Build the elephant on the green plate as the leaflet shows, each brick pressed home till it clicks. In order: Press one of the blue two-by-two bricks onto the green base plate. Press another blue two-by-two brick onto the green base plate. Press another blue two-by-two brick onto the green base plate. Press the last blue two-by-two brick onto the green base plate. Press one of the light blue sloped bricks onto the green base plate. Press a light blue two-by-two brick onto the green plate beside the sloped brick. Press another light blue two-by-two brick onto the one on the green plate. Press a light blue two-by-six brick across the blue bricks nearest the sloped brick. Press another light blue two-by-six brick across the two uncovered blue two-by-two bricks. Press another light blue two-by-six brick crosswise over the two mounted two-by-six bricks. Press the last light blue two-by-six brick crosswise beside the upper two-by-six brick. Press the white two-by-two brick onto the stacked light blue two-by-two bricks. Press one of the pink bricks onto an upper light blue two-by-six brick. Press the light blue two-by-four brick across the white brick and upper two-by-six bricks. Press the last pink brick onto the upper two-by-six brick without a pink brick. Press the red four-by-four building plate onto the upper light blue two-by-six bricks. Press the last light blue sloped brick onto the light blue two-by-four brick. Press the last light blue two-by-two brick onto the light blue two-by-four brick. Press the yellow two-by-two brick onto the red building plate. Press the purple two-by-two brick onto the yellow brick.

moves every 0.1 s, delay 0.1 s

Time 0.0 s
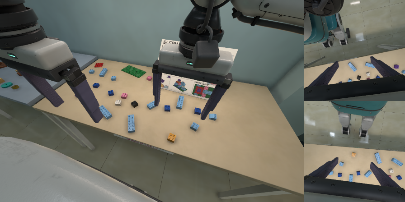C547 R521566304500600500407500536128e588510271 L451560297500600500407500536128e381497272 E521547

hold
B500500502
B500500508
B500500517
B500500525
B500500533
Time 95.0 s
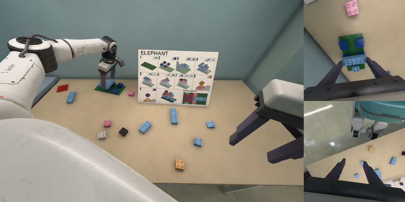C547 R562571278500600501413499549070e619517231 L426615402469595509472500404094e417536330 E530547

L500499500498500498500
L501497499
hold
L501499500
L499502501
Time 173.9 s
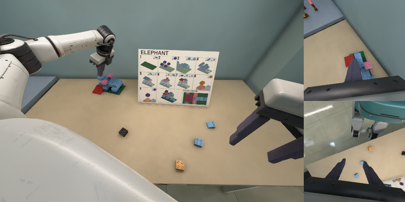C547 R562571277500600500413500549070e619517230 L419597398454586520540500592000e407535324 E530547

L494502494499514499500
L493501493499518498500
L492500492498523497500
L492501490497527496500
L492502490496528496500
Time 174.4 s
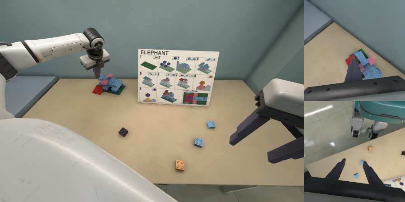C547 R562571277500600500413500549070e619517230 L416598394468589533572500569000e392536312 E530547

L492503490496528496500
L492504491495528497500
L492507491495529498540
L493510492495529498540
L494511493494528498540
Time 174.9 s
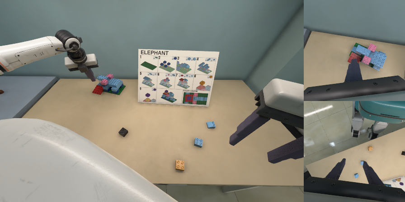C547 R562571277500600500413500549070e619517230 L412601389490593536596500527000e382537300 E530547

L494511494495527499540
L494512495496526500540
L494511495497522500534
L495509496497517500500
L495507496499513501500
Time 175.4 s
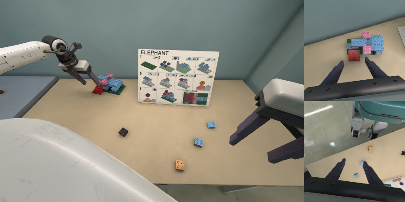C547 R562571277500600500413500549070e619517230 L409607386507595530598499482084e379537295 E530547

L497505497500509501500
L498502498500504500500
hold
hold
L500500500
L500502500500500500494
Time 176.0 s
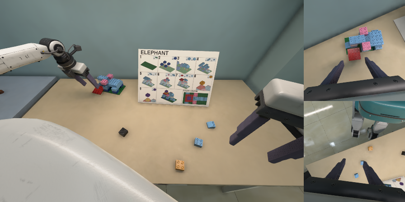C547 R562571277500600500413500549070e619517230 L407608385509596528596499471084e379537294 E530547

L501513504
L502524508500500501500
L503528509
L502526508
L502521506
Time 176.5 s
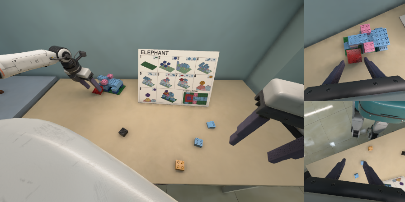C547 R562571277500600500413500549070e619517230 L408620388509596528596500471078e382538299 E530547

L502515505
L500510503
L500506501
hold
hold
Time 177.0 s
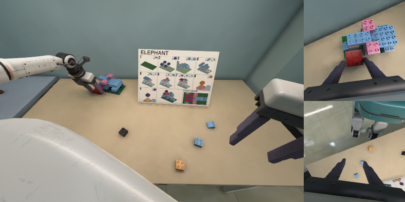C547 R562571277500600500413500549070e619517230 L409625390509596528596500471078e383539302 E530547

L500500500500500500460
L500500500500500500460
L500500500500500500460
hold
L500500500500500500460
L500500500500500500490
L500500500500500500490
L500500500500500500490
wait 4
L500496499
